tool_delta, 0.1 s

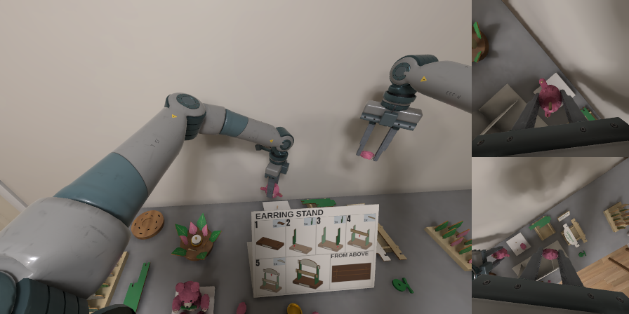R 444 358 494, 0 100 0, 80 0 -60, 38. L 157 589 545, 0 100 0, 48 0 88, 52. Base. Camera 743, 0 60 80, 100 0 0

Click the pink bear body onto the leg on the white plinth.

R500500500500500500490 L475521509499500452490 B500500500
